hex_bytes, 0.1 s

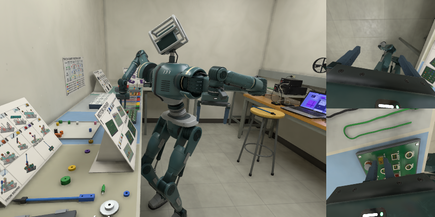R -319 441 1444, 0 100 0, 99 0 11, 19. L 233 276 763, -1 100 0, -99 -1 14, 110. Base. Camera 500, 1 29 96, 100 -5 0

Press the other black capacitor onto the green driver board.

7DD7987E78067FF7B8C65800800800800800800000800800800
